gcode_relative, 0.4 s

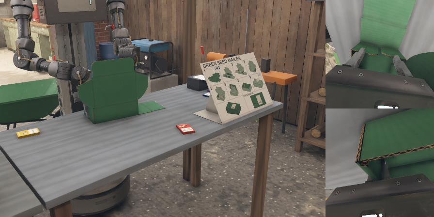R 533 -129 25, 43 -3 -90, 6 100 0, 9. L 533 101 86, 0 3 -100, 100 -7 0, 81. Base. Camera 1937 -592 574, -79 50 -34, 54 84 -2

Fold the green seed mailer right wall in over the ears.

T1 G91 G1 X0.8 Y1.2 Z-6.3 A0.4 B0.0 C0.0 S9.0
T2 G91 G1 X0.0 Y0.0 Z0.0 A0.0 B0.0 C0.0 S81.6
